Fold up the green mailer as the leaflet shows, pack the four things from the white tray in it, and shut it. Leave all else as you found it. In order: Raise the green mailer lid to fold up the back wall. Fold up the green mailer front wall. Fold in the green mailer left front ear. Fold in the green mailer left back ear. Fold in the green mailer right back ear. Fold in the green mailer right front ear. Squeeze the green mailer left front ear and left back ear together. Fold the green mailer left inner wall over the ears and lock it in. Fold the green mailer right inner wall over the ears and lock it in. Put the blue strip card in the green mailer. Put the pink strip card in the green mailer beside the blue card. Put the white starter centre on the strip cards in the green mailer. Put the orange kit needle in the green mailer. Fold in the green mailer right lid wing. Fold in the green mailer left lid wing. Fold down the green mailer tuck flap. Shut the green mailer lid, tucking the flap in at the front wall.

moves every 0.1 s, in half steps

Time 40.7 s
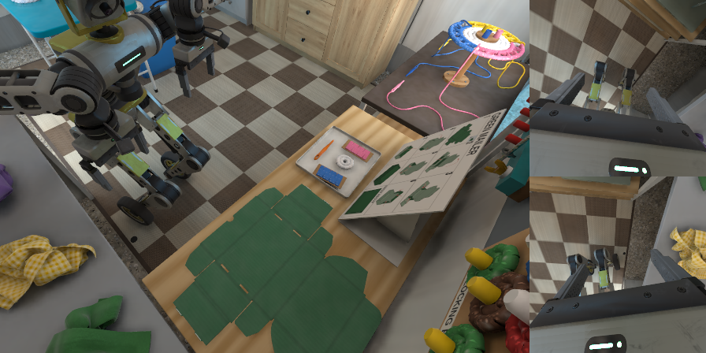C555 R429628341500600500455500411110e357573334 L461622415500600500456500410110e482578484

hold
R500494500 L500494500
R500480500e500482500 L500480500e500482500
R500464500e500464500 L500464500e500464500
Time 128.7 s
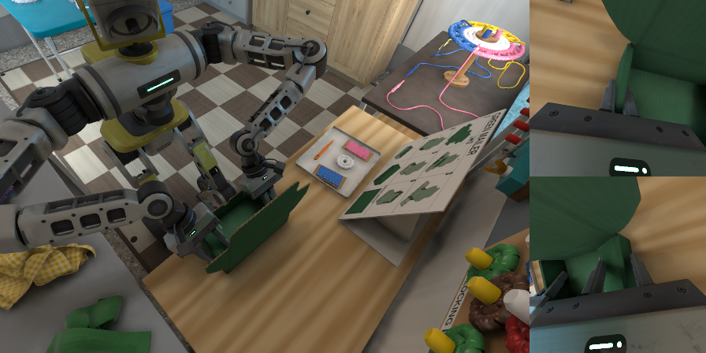C555 R484659303551584480430527434044e390597287 L520667337543578455428500430009e538596413

R500520496468504512500e552488502
R496526494466504510500
R492528492466502508500
R490526490474502506500
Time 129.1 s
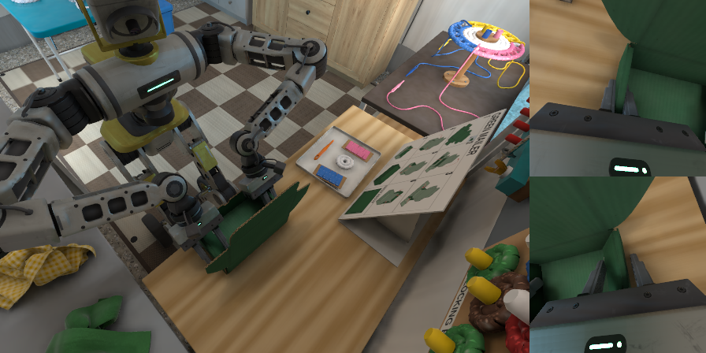C555 R483663302545579458427505431044e400596287 L520667337543578455428500430009e538597413

R490522490482502504500
R494514492490500502500
R496508496
hold
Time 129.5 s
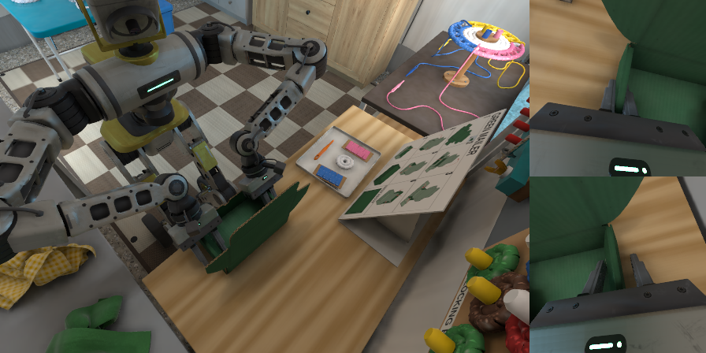C555 R482665301544576453427500431044e402598287 L520667337543578455428500430009e538597413

R500504498
hold
hold
R500502498500500500463
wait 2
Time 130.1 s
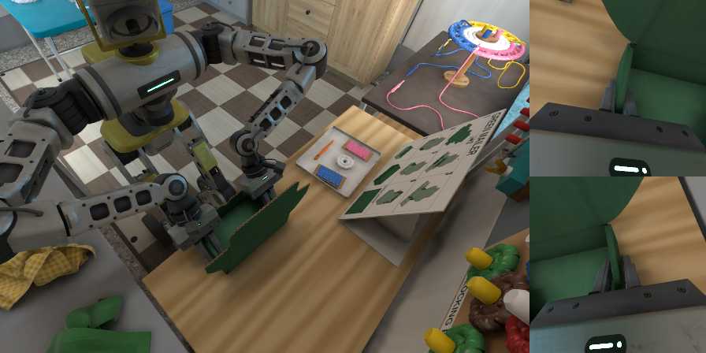C555 R481665301544576453427500431009e402598287 L520667337543578455428500431009e538597413

hold
hold
R502502496500500500497
hold
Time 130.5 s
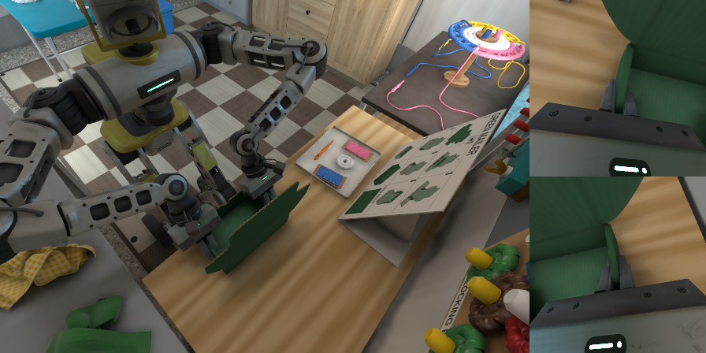C555 R481666301544576453427500431009e402598287 L520667337543578455428500431009e538597413

R502500496
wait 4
R500508498
R500518498
R500530498
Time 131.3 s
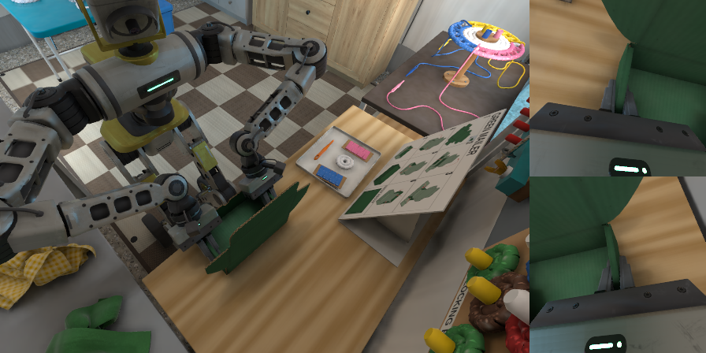C555 R482666301544576453427500431009e402598287 L520667337543578455428500430009e538597413

R500542496
R500552498500500502508
R500558498
hold
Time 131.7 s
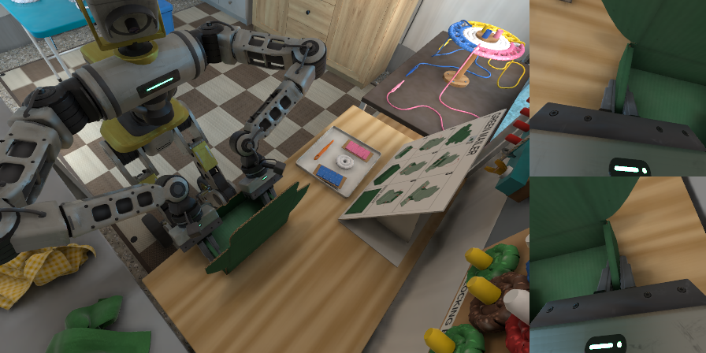C555 R481667301543578454427500432010e403599287 L520667337543578455428500430009e538597413

hold
R502546494
hold
hold
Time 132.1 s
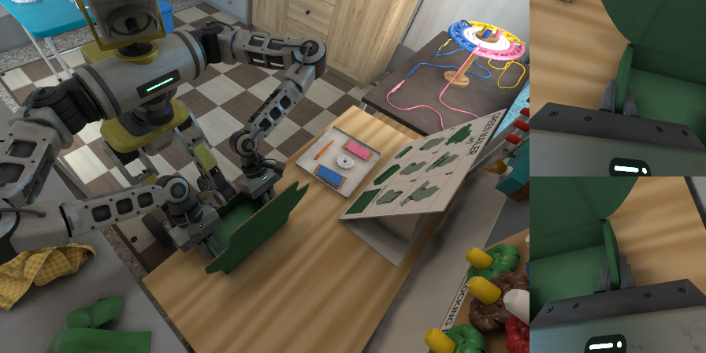C555 R481668301543578455427500432010e403599287 L520667337543578455428500430009e538597413

R502534494494500496540 L500516496496500496540
R502524494 L500512496496500496540
R502512494 L502508494496502494540
R502502494 L502502494496502496540
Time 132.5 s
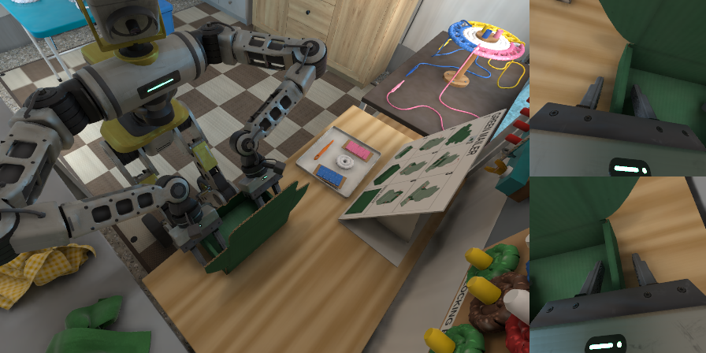C555 R481667301542579455427500432050e403599287 L519667337543578455427500431060e538597413

R502490494494500496500 L502492496498500498540
R500476498498500498500 L500478500498500498521
R496456504502500502500 L496456504502500502500e498470506
R492442508508500508500 L492442508508500508500e498456512
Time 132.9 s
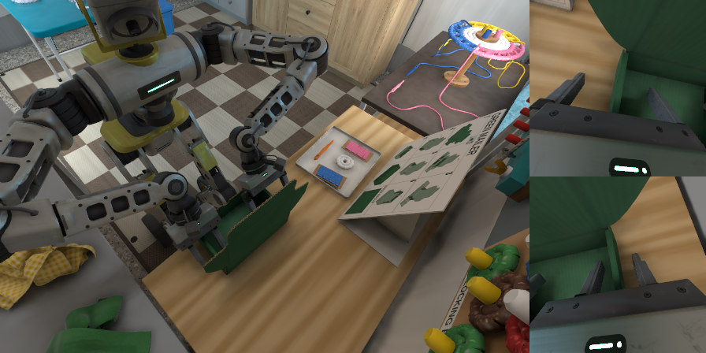C555 R481662301542579455427500432050e401596288 L519662337542579455427500432110e538593414

R490438510514500512500 L490442510514500512500e496458512
R488446510518500514500 L490448514516500514500e498464516
R484458502524506512500 L500458524514506514500
R482472492528514508500 L512472538512514510500
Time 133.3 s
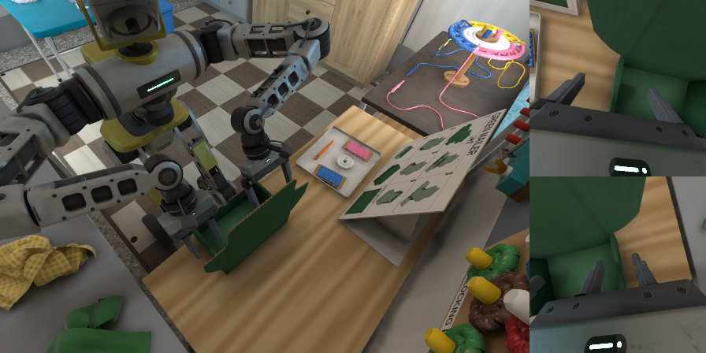C555 R478650302533588466426502433050e397588288 L518650341533587463426500433110e539585419

R482484486530518504500 L528488556510522504500
R482492482530522500500 L542498568506530502500
R482496480528522500500 L548504564506534500500
R484496480528522500500 L546506552506536500500
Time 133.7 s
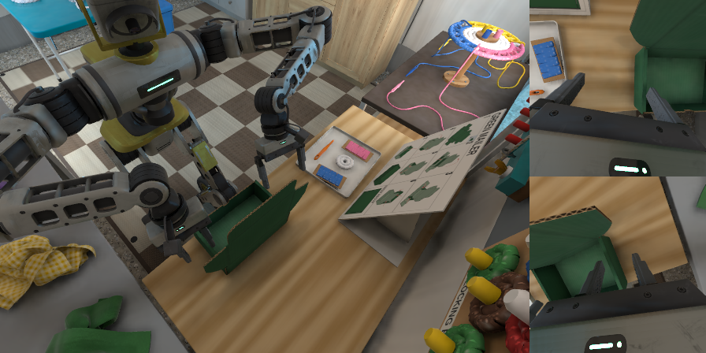C555 R474647299528594480417514446050e389589288 L525648353524590463415501447110e542587439

R482496478530522500500 L544508540506536500500e500512574
R482496478530522498500 L544508532506534500500
R482494480528522498500 L544508522506536500500
R484494480528522500500 L544512518506536500500
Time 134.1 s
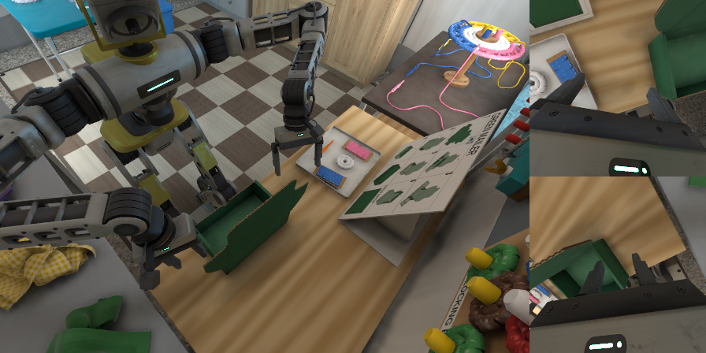C555 R470646294528596499409526467050e383592288 L536650361512591461403503476110e542590453

R484494478528522500500 L544512516506536500500
R484494480528522500500 L542510516506536500500
R488494480530522500500 L542508516506536500500
R492492480530522500500 L542508516506536498500
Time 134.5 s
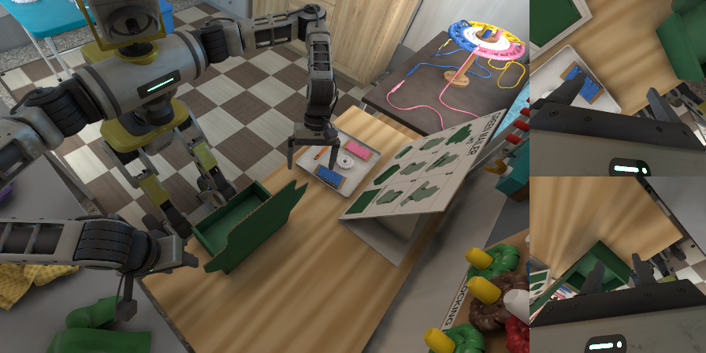C555 R467644290529595514406530487050e379594289 L544652365503593463400503499110e542593457

R496492478528522500500 L542510516506536498500
R500494478528522500500 L542510516506536500500
R506494480530522498500 L544510516506536500500e504502484
R510492480528522498500 L544512516506536500500
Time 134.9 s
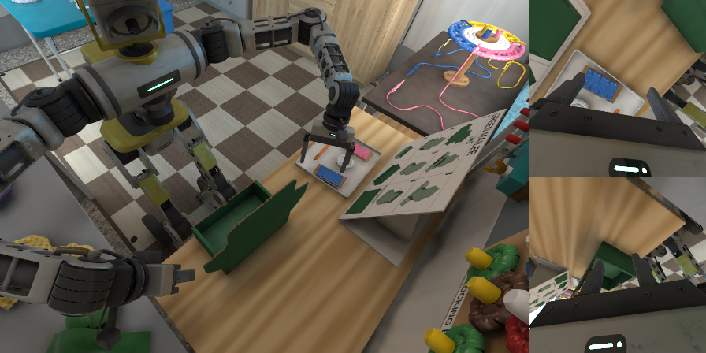C555 R466642285533590530406531510050e379596288 L554654368493594468404502527110e543595456

R514492480528522500500 L542510516506536500500
R518494480528522500500 L540510516506534500500
R524494480528522500500 L534508514506528498500
R528492480530522498500 L526504510504522498500
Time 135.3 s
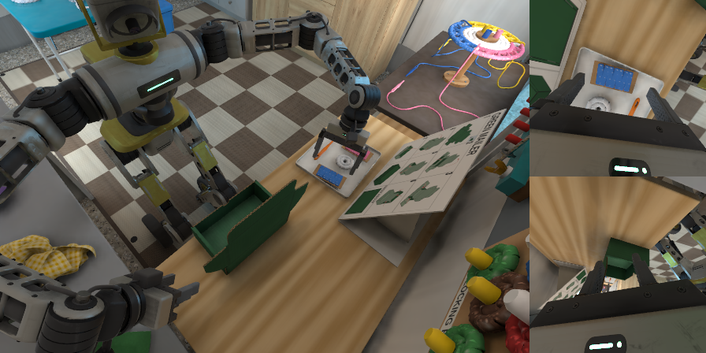C555 R470640280541580544410526535050e383598287 L564656372485596476415500553110e543597451

R530492478530522498500e528504498 L516502504502512500500
R530494478528522500500 L506502502500504500500
R532492478528522500500 L502502500500502498500
R532492478528522498500
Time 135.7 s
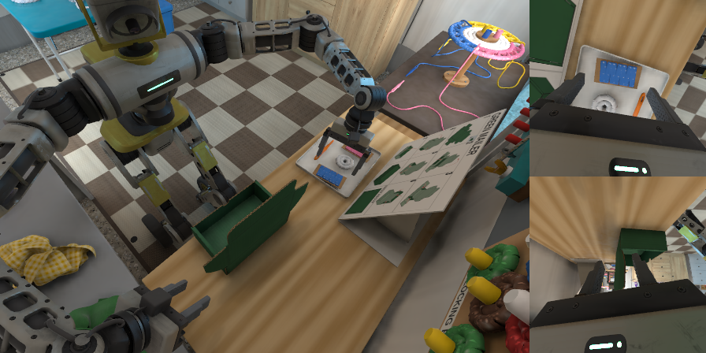C555 R477639276549569554418516555050e391600287 L566656373484596477419500558110e544597450

R532492478528522498500 L500500500
R530492478528522500500
R526494482524518500500
R522496486518514498500
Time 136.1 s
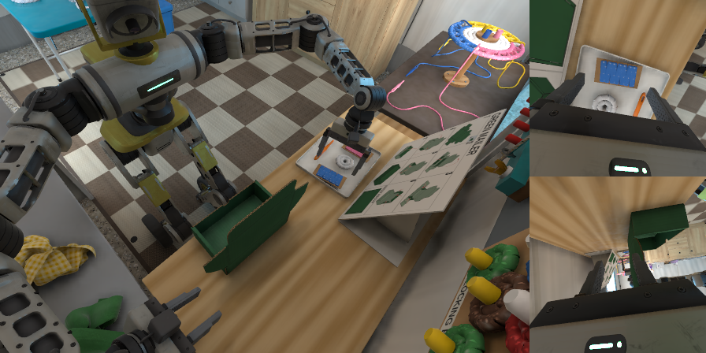C555 R484637271559556558428504569050e398603287 L566656373484596478419500558110e544597450

R512496490510510500500
R504498494504504500500
hold
R502500500
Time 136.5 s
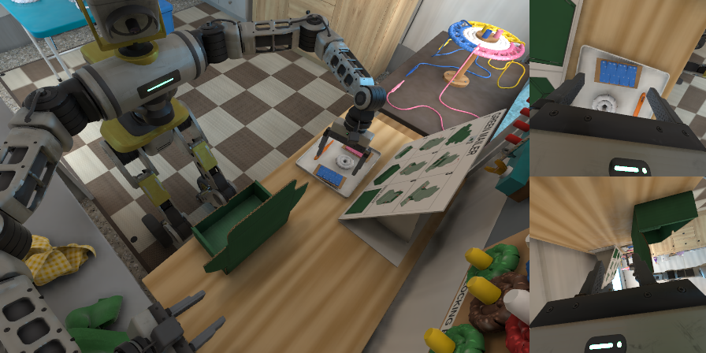C555 R485636269561553558431500572050e399604287 L566656373484596478419500558110e544597450

hold
hold
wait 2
R498500502 L498500500
R498498502 L498498502
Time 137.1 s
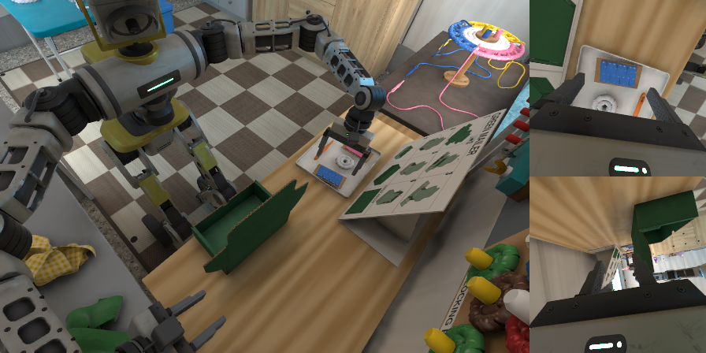C555 R486636270561553558431500572050e399604287 L566656373484596478419500558110e544597450

hold
hold
hold
L496510496500498500500
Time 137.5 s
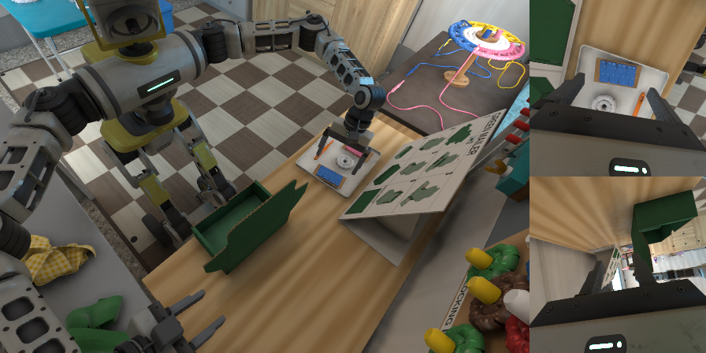C555 R485636270561553558431500572050e399604287 L566656373484596477418500558110e544597450

L492520494
L488532490500496500500
L486540488e502508490
L488538490500496500500e502506490
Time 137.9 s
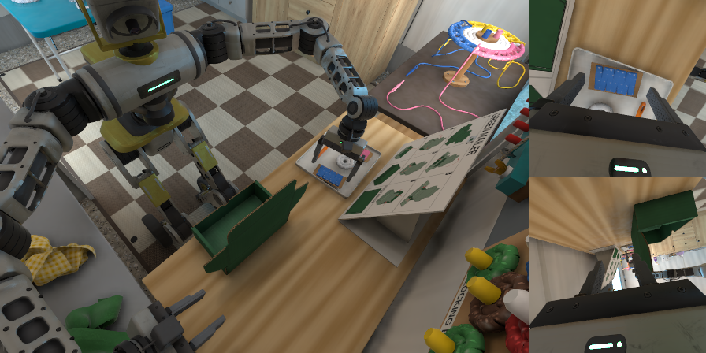C555 R485636270561553558431500572050e399604287 L563664371485596477417500556110e544599449

L494530496
L498524500
L500520500
L502510500
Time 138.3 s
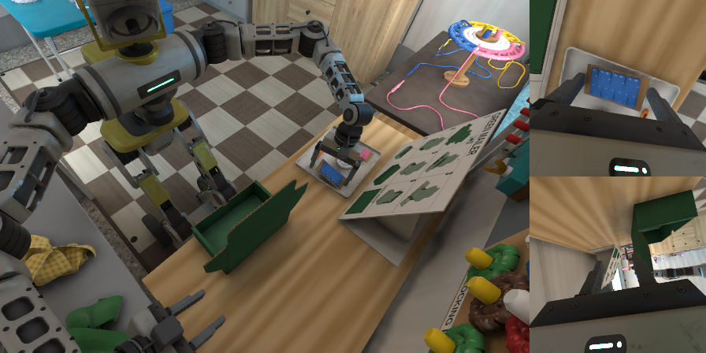C555 R485636270561553558431500572050e399604287 L562668370485596477416500555110e544601448

hold
hold
hold
L498500500500500500495
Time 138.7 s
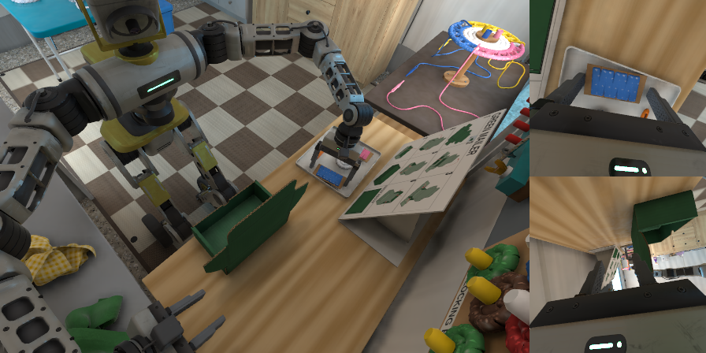C555 R485636270561553558431500572050e399604287 L562669370485596477416500555110e544601448

hold
L500500500500500500495
L502500500500500500495
L500500500500500500495
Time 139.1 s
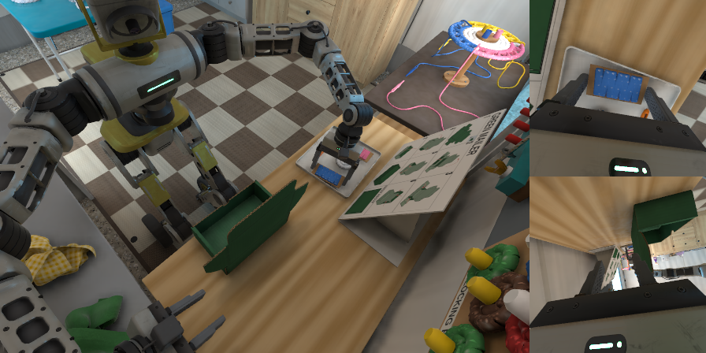C555 R485636270561553558431500572050e399604287 L562669370485596477416500555100e544601448

L500500500500500500495
L500500500
L500500500500500500495
L500500500500500500504
hold
L500498500
L500488500
L498474500
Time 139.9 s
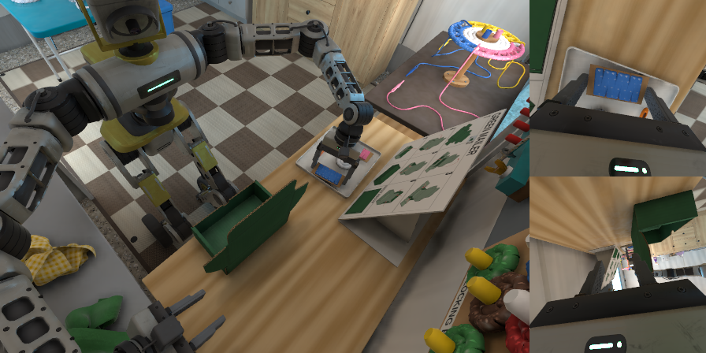C555 R485636270561553558431500572050e399604287 L562667370485596477416500555099e544600449

L492456496500494500500
L486446494500486502500
L474458492500476502500
L466476488500468500500e496480512
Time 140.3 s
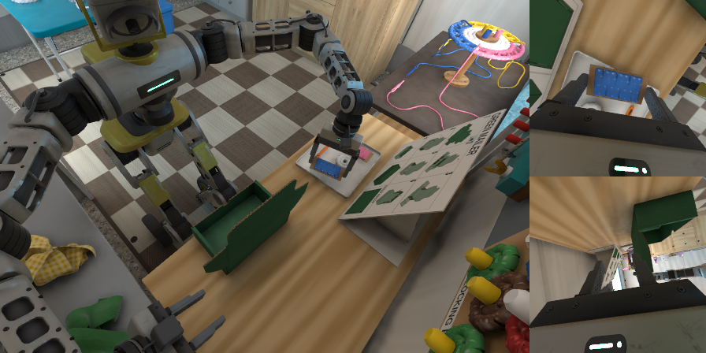C555 R485636270561553558431500572050e399604287 L558657369488596475410500543099e544597451

L462486486500466500500e496480510
L462488486500466500500
L462488488500464502500
L462488488500464502500
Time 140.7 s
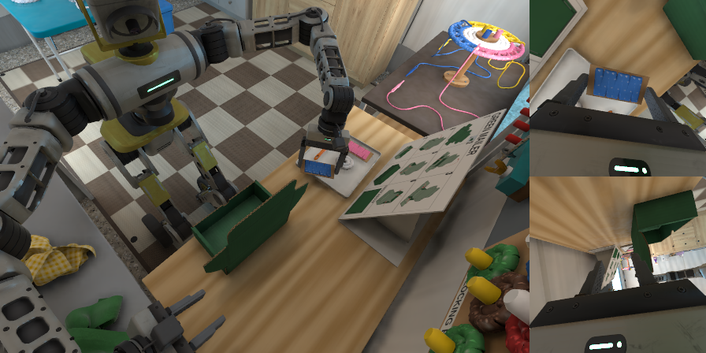C555 R485636270561553558431500572050e399604287 L550655366495596473401500517099e543593452

L464488488500464500500
L464490486500464500500
L462490486500466500500
L462488486500466500500e498478482
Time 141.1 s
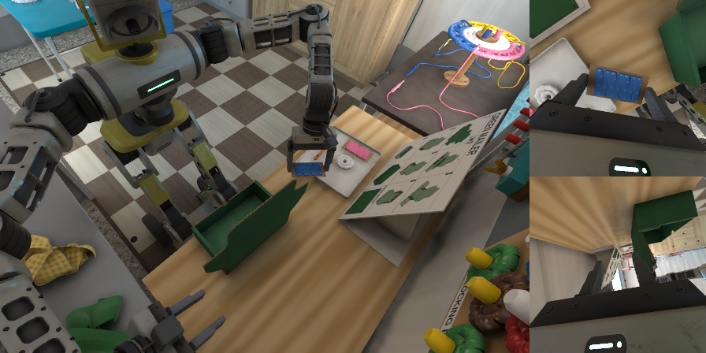C555 R485636270561553558431500572050e399604287 L541652363503596472400500490099e543591450

L460488484500464500500e498476476
L458488480500464502500e498480468
L456490476500464502500e496478460
L454490470500464500500
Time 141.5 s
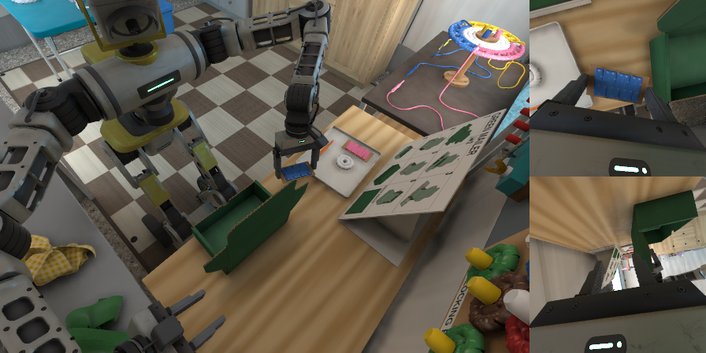C555 R485636270561553558431500572050e399604287 L532650358510596474407500463099e542585443

L448490460500466500500
L442492448500466500500
L442494432500472500500
L442496422500480500500e470482398
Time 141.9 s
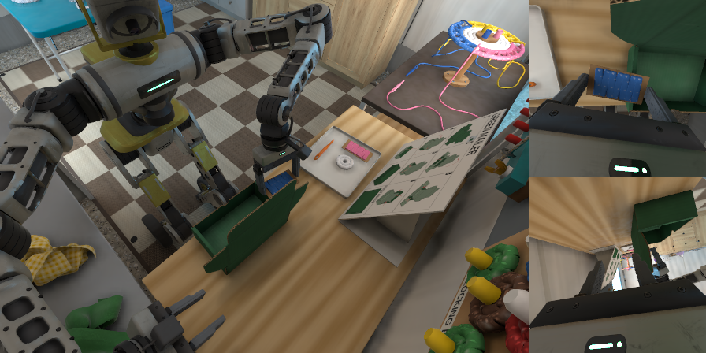C555 R485636270561553558431500572050e399604287 L519648345516596478418500443099e539581426

L442498416498484502500e462488398
L444500414498486500500e458496404
L446502416498488500500e452502408
L448502420498490500500
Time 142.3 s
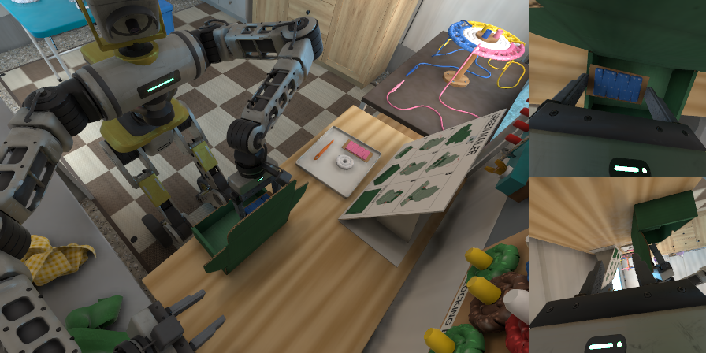C555 R485636270561553558431500572050e399604287 L507648327518596479424500435099e529579404

L458514434500492500500
L470532452500494500500
L484554474
L496570492
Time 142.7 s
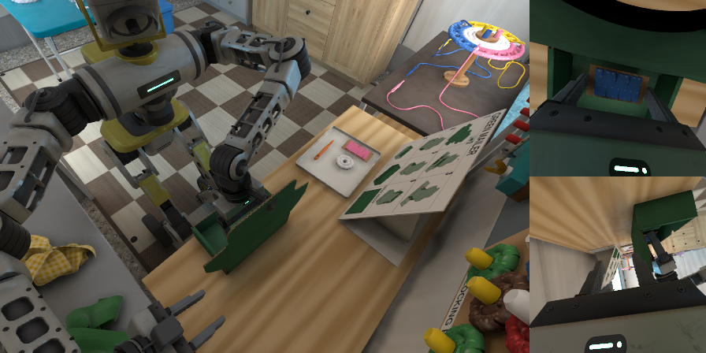C555 R485636270561553558431500572050e399604287 L501657318519596480427500432099e522585392

L500566500
L500550500e498520492
L500534500
L500522502
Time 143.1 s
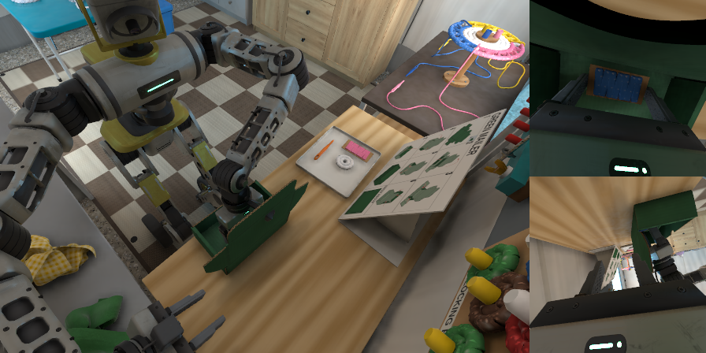C555 R485636270561553558431500572050e399604287 L501668318519596480427500432099e522590390

L500512502
L500504500500498500500
hold
L500500500
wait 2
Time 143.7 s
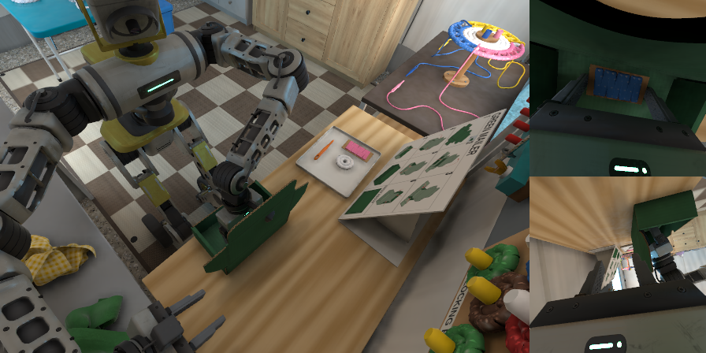C555 R485636270561553558431500572050e399604287 L501669318519596480427500431099e522591389

L500500500500500500511
hold
hold
hold
L500494502
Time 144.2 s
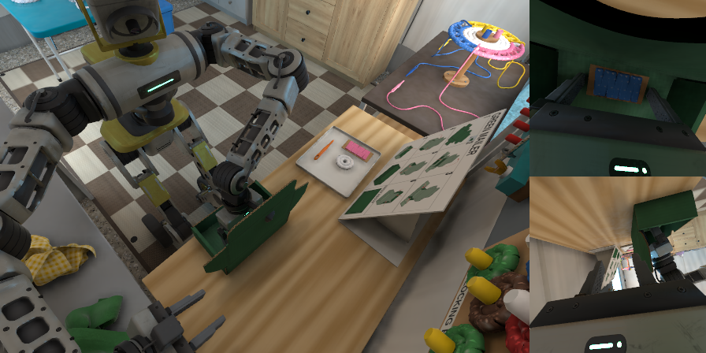C555 R485636270561553558431500572050e399604287 L501669318519596480427500431110e522591389

L498482504
L494460506
L488434510
L490426518500502500500e504454520
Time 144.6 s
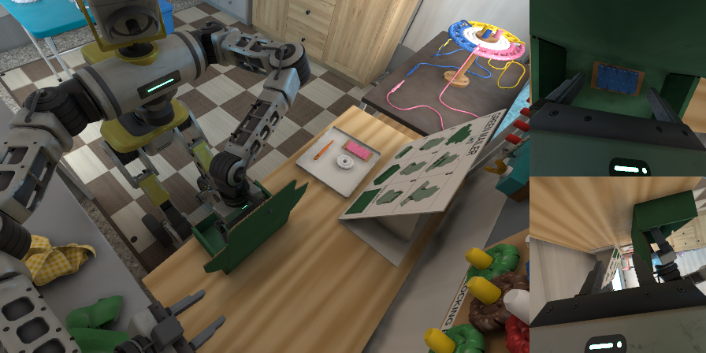C555 R485636270561553558431500572050e399604287 L500660319519596480427500431110e522587391

L498430524e508456528
L516450538502506500500e522468542
L536474556502512500500e538482560
L552490570502516500500e550492578
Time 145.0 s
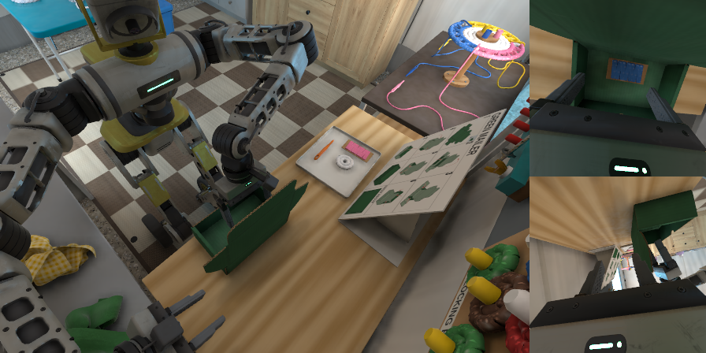C555 R485636270561553558431500572050e399604287 L502649326518596479425500434110e527579401

L562498578502516500500e550498588
L564500580504518500500e546502594
L564500580504518500500e540510598
L566500578502520500500e532512602
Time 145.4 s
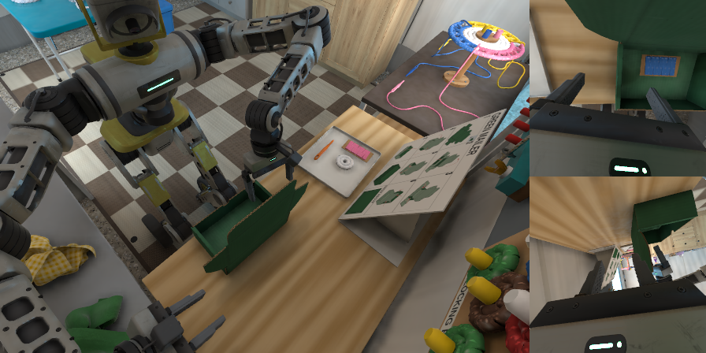C555 R485636270561553558431500572050e399604287 L517648345515596478416501446110e538580422

L568502576504524500500e524516600
L572504572504528500500e516520596
L576506566504530500500
L576508560504534500500
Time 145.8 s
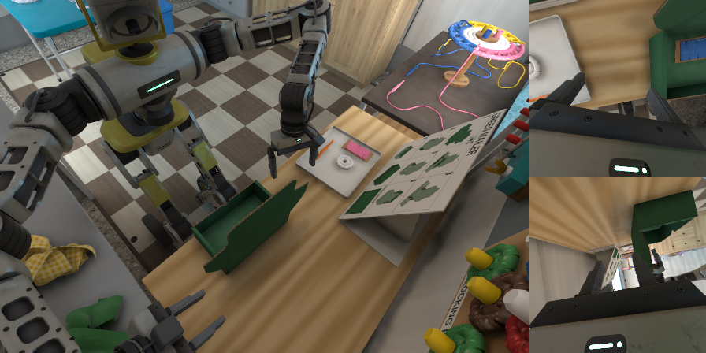C555 R485636270561553558431500572050e399604287 L533649361510597477406502465110e542584444

L574510554506536500500
L572508548506536500500
L570508544504536500500
L570510544504536498500e496512532
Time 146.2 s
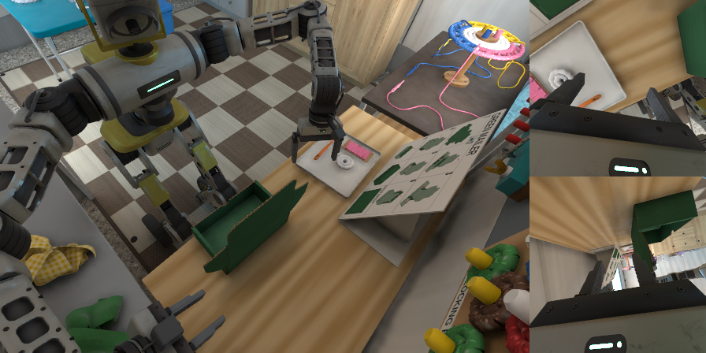C555 R485636270561553558431500572050e399604287 L549651373504598479400502492110e542591456

L572508544504536498500e496508524
L572508542504536500500e498510516
L570510544504536500500
L570508544504536498500
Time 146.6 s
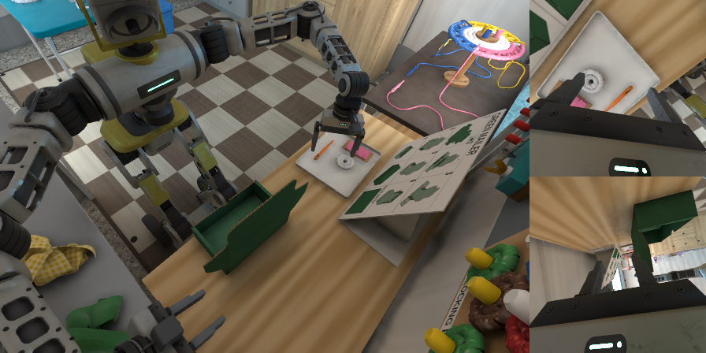C555 R485636270561553558431500572050e399604287 L565653382498598481402502519110e541593460

L570508544504536498500
L570510544504536500500
L572510544504536500500
L570508544504536498500
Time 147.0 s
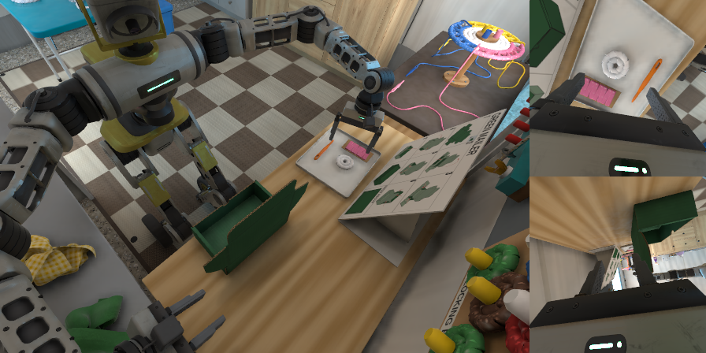C555 R485636270561553558431500572050e399604287 L581655392493599485411501545110e542596458

L566508542504534498500e506504474
L556506536504528498500e506502472
L538506524502520500500e504502476
L520504512500512500500
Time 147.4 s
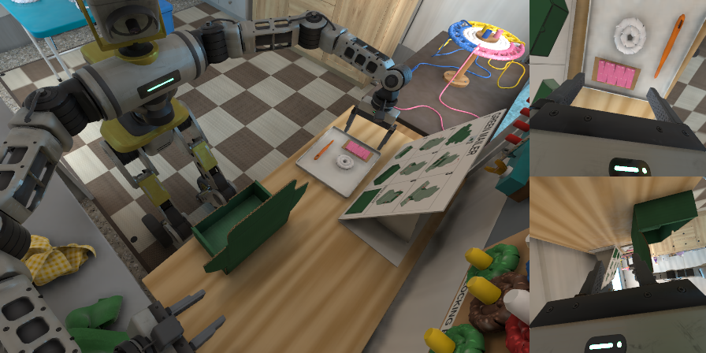C555 R485636270561553558431500572050e399604287 L593656400490599489422500563110e543597453

L510500506
hold
L502500500
hold
hold
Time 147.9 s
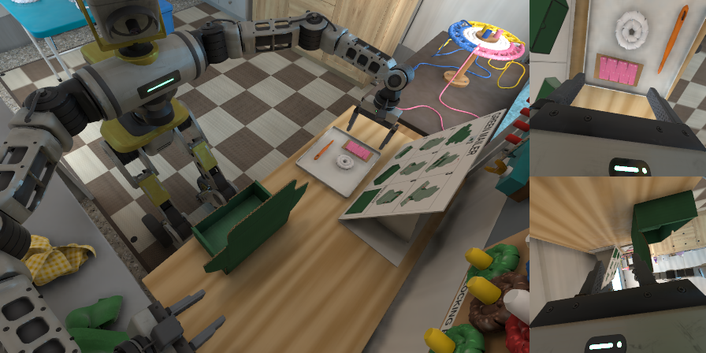C555 R485636270561553558431500572050e399604287 L594656401491599489424500565110e543597452

hold
L496508498
L492520494
L488532492
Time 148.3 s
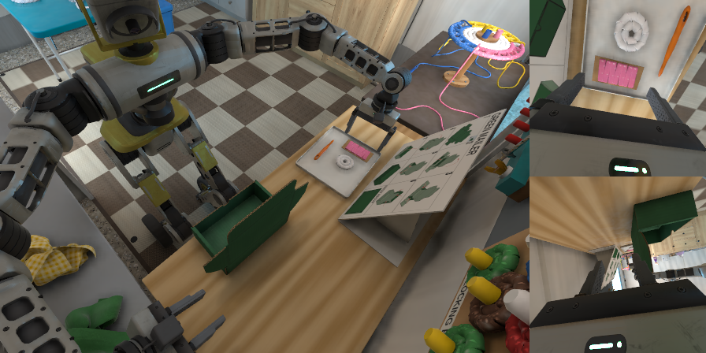C555 R485636270561553558431500572050e399604287 L593659400491599489424500564110e543597452

L486540490
L490538492
L496530496
L500524498
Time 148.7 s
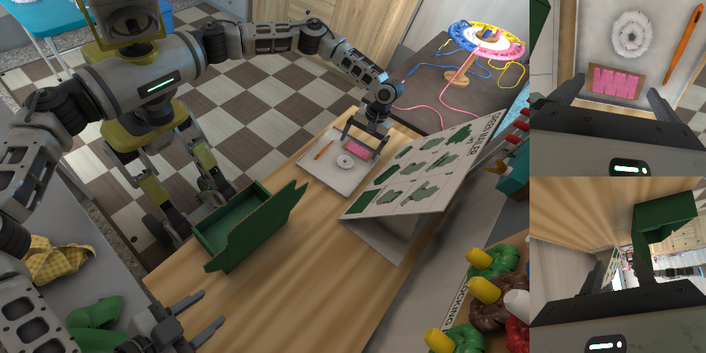C555 R485636270561553558431500572050e399604287 L591667398491599489423500564110e544600452

L500518498
L500510500
hold
hold
hold
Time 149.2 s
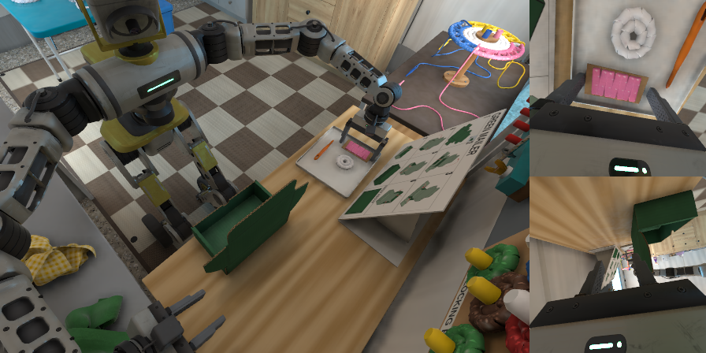C555 R485636270561553558431500572050e399604287 L591669398491599489424500564110e544602452

L500500500502502500495
hold
L500500500500500500495
L500500500500498500495
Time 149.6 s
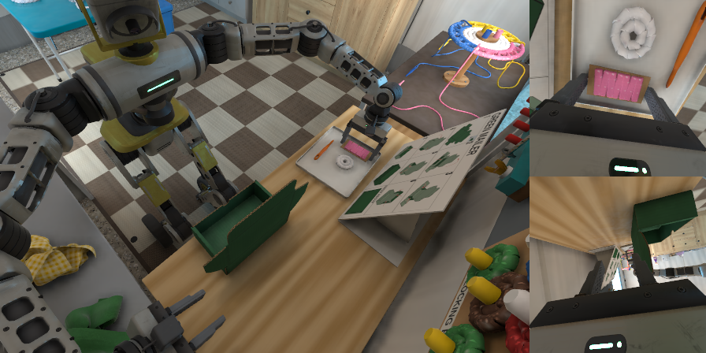C555 R485636270561553558431500572050e399604287 L591669398491599490424500565100e544602452

L500500500500500500495
hold
L500500500500500500495
L500500500500500500495
L500492500500500500504
